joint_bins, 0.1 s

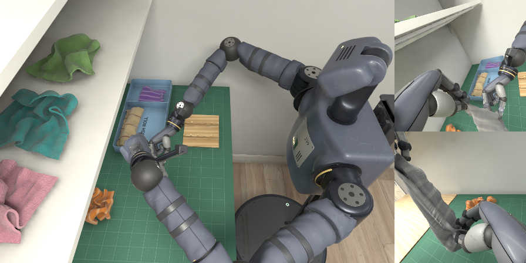R joints 92 39 -115 95 6 3 149, 586 -6 967, -15 84 -53, 98 20 4, 0, tips 16 43 123, 23 55 124, 6 54 124, -10 43 56, -22 42 51. L joints 87 39 -67 86 106 -56 -10, 606 63 1137, 3 -39 -92, -55 76 -34, 0, tips 13 -41 126, 25 -48 125, 6 -51 127, -10 -43 56, -22 -42 51. Torso joints 677. Base. Camera 427 546 1840, 3 -63 -78, -100 -5 0

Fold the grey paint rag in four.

137 130 121 133 128 123 127 0 128 128 128 128 128 128 128 128 128 128 128 128 128 128 128 130 132 124 135 117 133 145 0 128 128 128 128 128 128 128 128 128 128 128 128 128 128 128 128 128 128 128
